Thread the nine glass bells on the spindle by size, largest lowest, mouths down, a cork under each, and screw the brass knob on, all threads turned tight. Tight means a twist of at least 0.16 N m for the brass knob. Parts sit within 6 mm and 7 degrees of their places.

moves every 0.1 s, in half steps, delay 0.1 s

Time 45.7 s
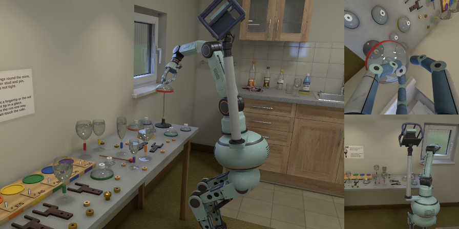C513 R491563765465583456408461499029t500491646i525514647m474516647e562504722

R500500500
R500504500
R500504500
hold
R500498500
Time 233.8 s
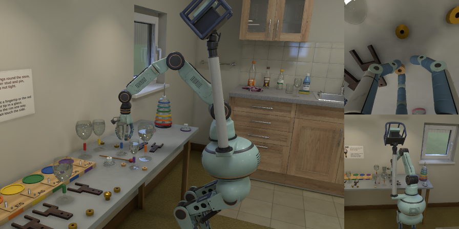C513 R435633661500600500466500594029t500490647i525514647m475514647e505519664

R533434566500508500500
R534438573500508500500
R534436573500508500500
R536438572499506499500
R536438575501506499500
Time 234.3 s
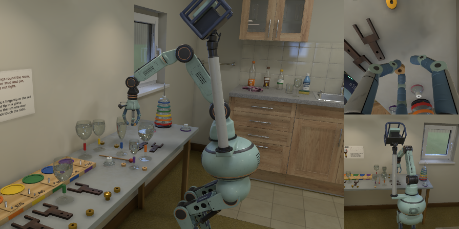C513 R443615678499600500473500596029t500490647i525514647m475514647e519509669

R534438573501504499500
R536438575
R536440575
R536440575500498500500
R534440573500496500500
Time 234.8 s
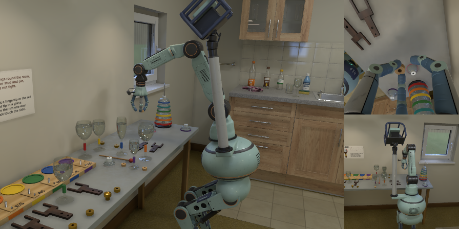C513 R453598698500600499476500597029t500490647i525514647m475514647e530503673

R537440576500496500500
R536440575500494500500
R536442575501492499500
R536442575501490499500
R538442575501488499500
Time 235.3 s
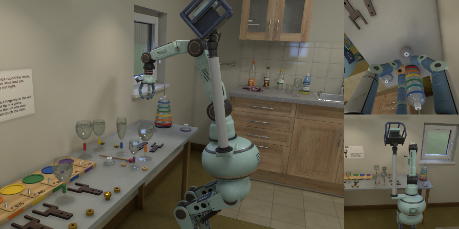C513 R463581718499600499471501596029t500490647i525514647m475514647e536501675

R538442575500486500500
R537444576500486500500
R537444576501484499500
R537444576501482499500
R538444575500480500500
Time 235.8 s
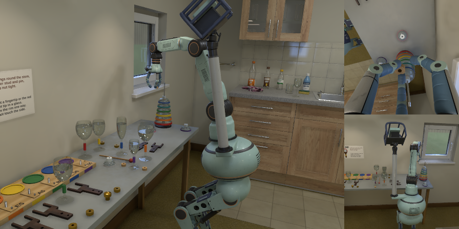C513 R474566739499600499459501591029t500490647i525514647m475514647e537501680

R538450578500482500500
R538466583
R534488585501504499500
R526516565501510499500
R516536541500510500500
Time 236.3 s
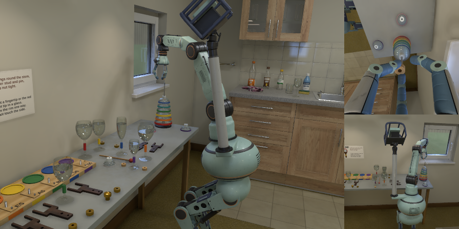C513 R484555760499600499450501586029t500490647i525514647m475514647e535506692

R506528514500506500500
R501510504
hold
hold
hold
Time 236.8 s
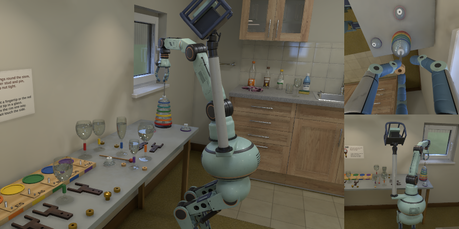C513 R486560766499600498454501589029t500490647i525514647m475514647e535508696

R500502500499500501500
R500506500
R500508503497500500500
R499508501
R500510500
R501512499
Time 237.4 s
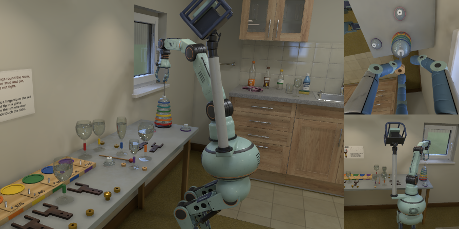C513 R486561766499600497454502589029t500490647i525514647m475514647e535509696

R500512500
R500512500
R500510500
R500506500
hold
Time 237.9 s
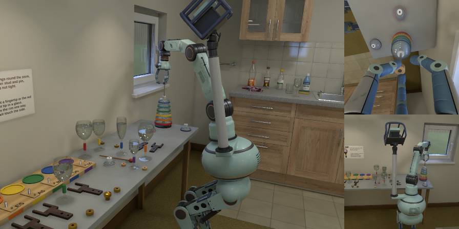C513 R486564766499600497454502589029t500490647i525514647m475514647e535508696

hold
hold
R501506499503502508500
R504514499507502518500
R506520497510500527500
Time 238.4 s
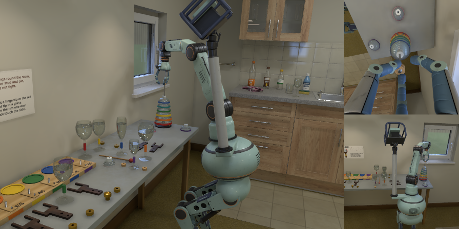C513 R486566766495600498455499589029t500490647i525514647m475514647e536507695

R506524497511500531500
R506526497513500532500
R506524497513500532500
R506526497513500532500
R506526497513500532500
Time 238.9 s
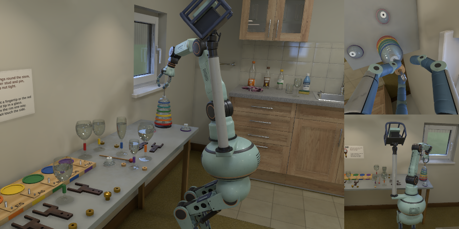C513 R486572765467594509458477588028t500490647i525514647m476514646e544500684

R506526497513500530500
R504524499511502525500
R504526499507502516500
R503526500501500507500
R500526500500500503500
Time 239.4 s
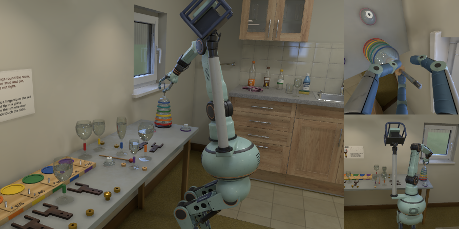C513 R487579765447583517465460585028t500491647i525514647m476515646e548497678

R500522500
R501518499
R500516500
hold
hold
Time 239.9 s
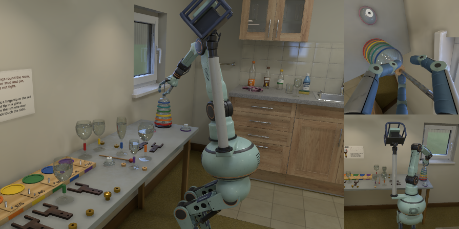C513 R487584765447583517465460585028t500491647i525514647m476515646e547498679

hold
Rt500503499m495503500
Rt500504499
Rt500505499m496502499
Rt500505499m495503500
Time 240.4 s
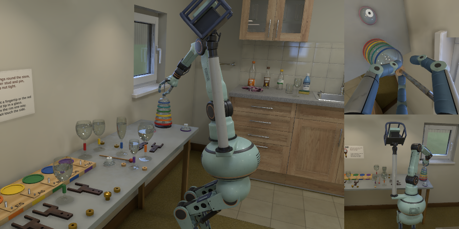C513 R487584765447583517465460585030t500492647i525514647m472517646e547498679

Rt500504499m494503500
Rt500502499m493504501
Rt500501498m494503500
Rt500499498
Rt500498498
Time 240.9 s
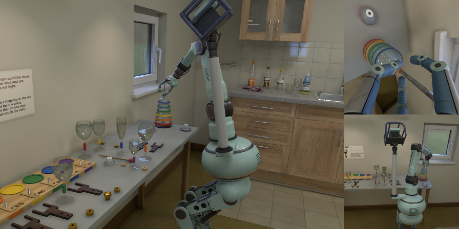C513 R487584765447583517465460585036t500493647i525514647m465521646e547498679

Rt500498499m499501500
Rt500499500
Rt500502501
Rt500506499
Rt500506499
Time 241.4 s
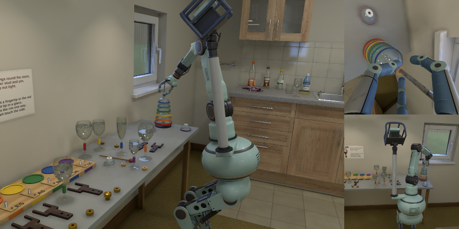C513 R487584765447583517465460585038t500491646i525514647m463522646e547498679

Rt500506499
hold
Rt500503500
Rt500501500
Rt500499499
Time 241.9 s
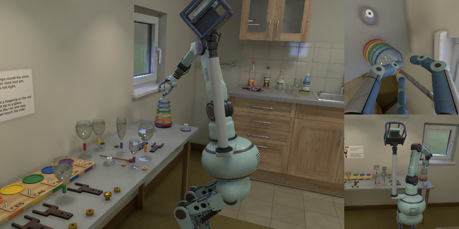C513 R487584765447583517465460585036t500494647i525514647m463522646e547498679

Rt500498499
Rt500497498
R503500500t500497498
R514488486
R528474469t500501501
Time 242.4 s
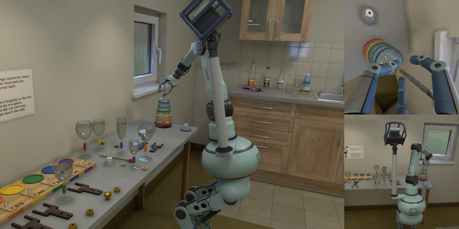C513 R487584765447583517465460585039t500490645i525514647m463522646e548498679

R548470455499500496500t500503501
R559480446497502492500
R563512453493504482500m499500500
R566548462490504473500
R562574472489504469500
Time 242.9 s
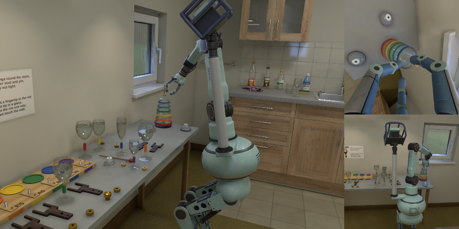C513 R502582753455588516464466587037t500492646i525514647m463522646e553494666

R556584474489502469500
R552586476489500469500
R552588479489498469500
R554588483489498469500
R555588484489498469500
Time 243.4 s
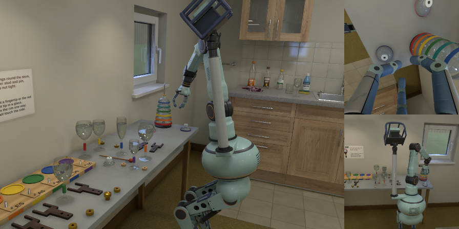C513 R518605746481598507458486589037t500492646i525514647m463522646e551496672

R549572487491496472500
R540554491493496479500
R524530496496498487500
hold
hold
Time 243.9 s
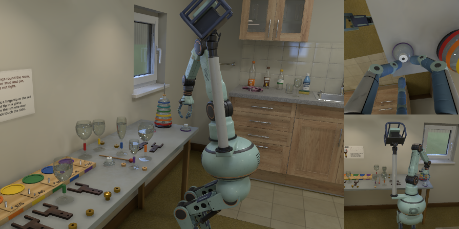C513 R529620744500600500454500589037t500492646i525514647m463522646e546499682

hold
R493524501
R489550503
R489556503
R493550501
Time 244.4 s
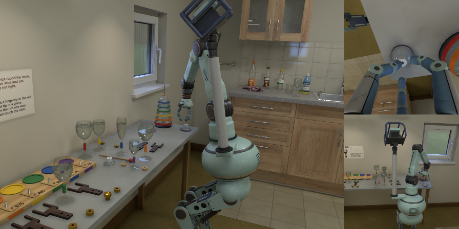C513 R527627744500600500454500589037t500492646i525514647m463522646e544501686

R497538500
R500526500
R500514500
Rt500499501
hold
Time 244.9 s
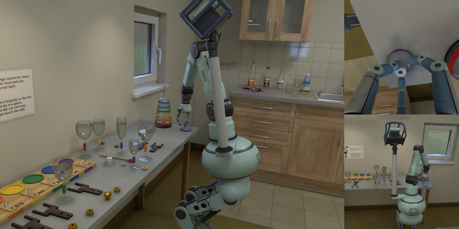C513 R526634744500600500454500589037t500492646i525514647m463522646e541504692

hold
Rm506496501
Rt500501500
Rm506496500
Rm507496500
Rm506496500
Rm505497500
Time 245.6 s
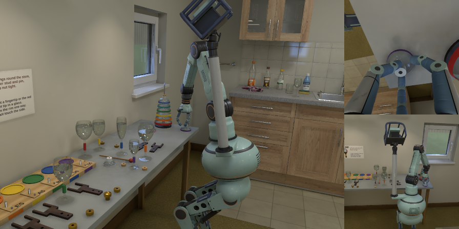C513 R526634744500600500454500589032t500492647i525514647m469518647e541504692

Rt500500499m507496499
Rm509495498
Rt500501498m509494497
Rt500503498m509494497
Rt500505498m507494497
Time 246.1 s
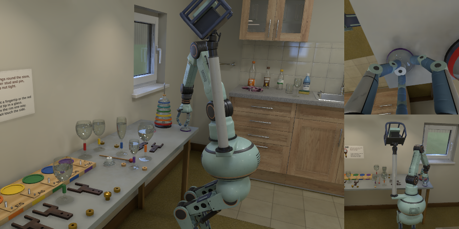C513 R526634744500600500454500589030t500490647i525514647m474516647e541504692

Rt500507497
R500496500
R500476500
R499452501
R493432501500502500500
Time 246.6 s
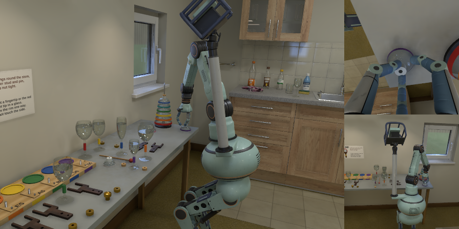C513 R526632744500600500454500589029t500491646i525514647m474516647e542503691

R487420504500506500500
R477414509500510500500
R470412513499512499500
R466408514499514499500
R463408514499514501500
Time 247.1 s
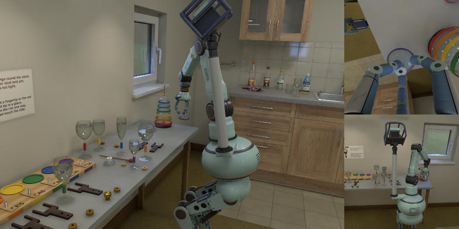C513 R522611746500600500460500592029t500491646i525514647m474516647e547498680

R463406514499512501500
R466408514500508500500
R468410516500504500500
R466408517
R466408517
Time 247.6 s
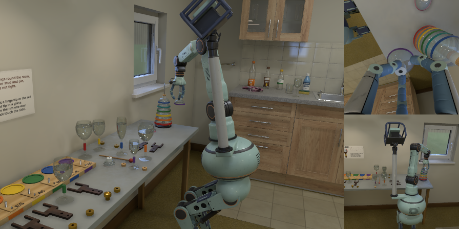C513 R512586750500600500469500595029t500491646i525514647m474516647e548497675

R468408516500496500500
R469408517500494500500
R466412520499492501500
R456418527499490501500
R446430534500488500500
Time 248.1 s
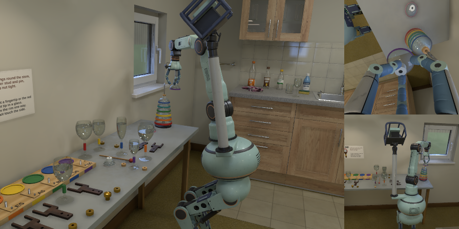C513 R504560754499600499465500594029t500492646i525514647m474516647e546498679

R435452540500486500500
R431480544500486500500
R444516537500490500500
R466544523500494500500
R486548509
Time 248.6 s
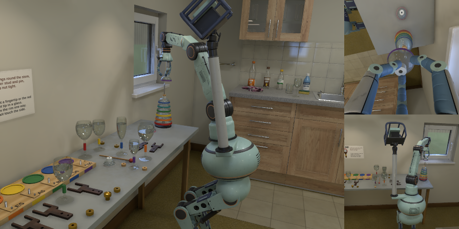C513 R488551764500600499456501590029t500492646i525514647m474516647e536507695

R496540501
R500522500
R500506500
R500500500
hold
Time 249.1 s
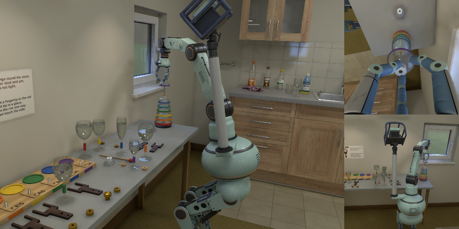C513 R486559765500600499454501589029t500492646i525514647m474516647e535508695

R500500500
R500504500503500500500
R499506499504500499500
R500508497
R500508500
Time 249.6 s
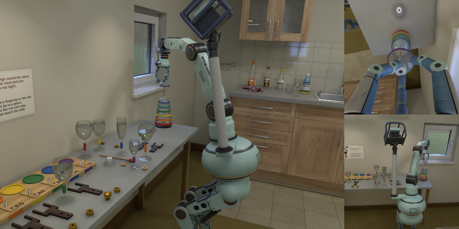C513 R486560765500600501454499589029t500492646i525514647m474516647e535507694

R500508500
R500510500
R500512500
R500512500
R500510500
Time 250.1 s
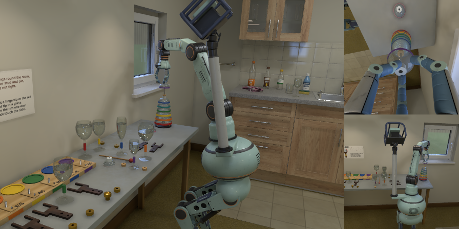C513 R486563765500600501454499589029t500492646i525514647m474516647e535507694

R500506500
hold
hold
R501522499
R501546499
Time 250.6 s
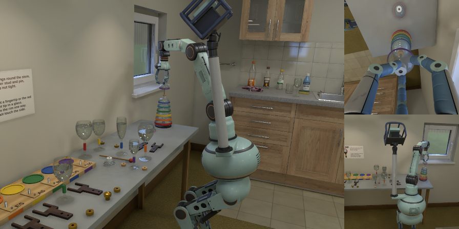C513 R486565765500600501454499589029t500492646i525514647m474516647e535507694

R500558500
R500558500
R500546500
R500532500
R500520500
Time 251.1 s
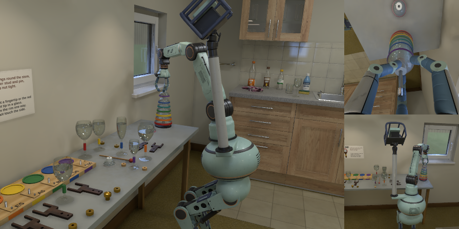C513 R486579765501600501454499589029t500492646i525514647m474516647e535507694

R500516500
hold
hold
hold
Rt500501501m493504500
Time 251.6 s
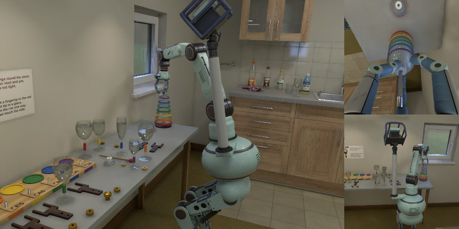C513 R486581765500600501454499589029t500492646i525514647m474516647e534507694

hold
Rm493504500
Rt500502500m493504500
Rt500503499
Rt500503498m498501500
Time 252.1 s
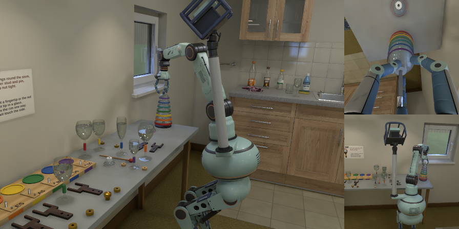C513 R486581765500600501454499589036t500492648i525514647m465521647e534507694

Rt500503497
Rt500502496
Rt500501497
Rt500500498
Rt500500501
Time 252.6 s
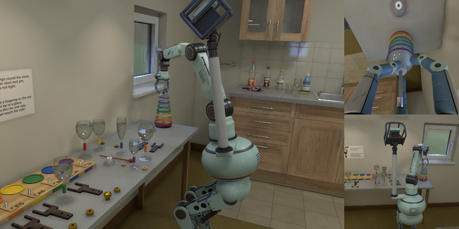C513 R486581765500600501454499589036t500492645i525514647m464522647e534507694

Rt500502501
Rt500506499
Rt500507499
hold
Rt500504500
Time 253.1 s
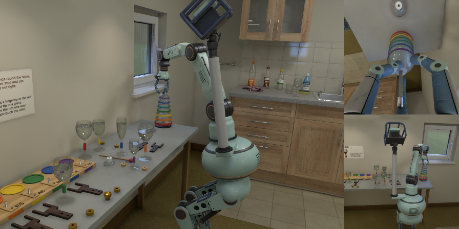C513 R486581765500600501454499589035t500494646i525514647m464522647e534507694

Rt500501500
Rt500498500
Rt500496499
Rt500496498
Rt500496498
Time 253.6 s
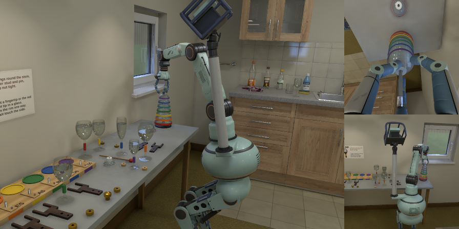C513 R486581765500600501454499589037t500491647i525514647m464522647e534507694

Rt500498499
Rt500501500
R503498497t500503501m499500500
R517486483
R532470465
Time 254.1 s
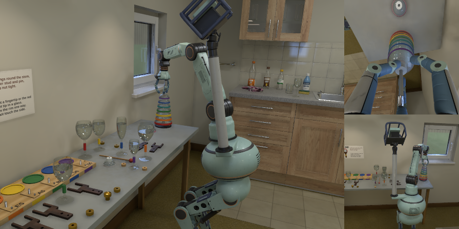C513 R487581765501600501454499589037t500491646i525514647m464522647e535507694

R539460443500494500500m499500500
R535460428500488500500
R517470418501476501500
R498484414500466503500
R488492412499462501500
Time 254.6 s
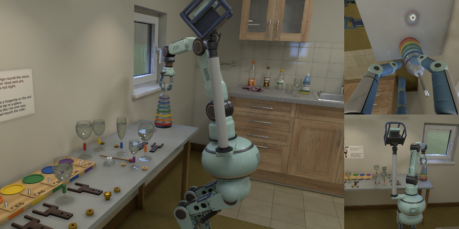C513 R494572747499600502443498582037t500492646i525514647m463522647e544499678

R486494415499462501500
R486494415499462501500
R487494417497462503500
R486496418497462503500
R486496418497462503500
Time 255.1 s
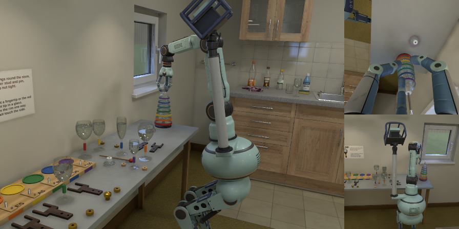C513 R490571724497600501418497557037t500492646i525514647m463522647e553494665

R486494418497462503500
R486494418497464503500
R484494417497462503500
R483494418497462503500
R480496418497462503500
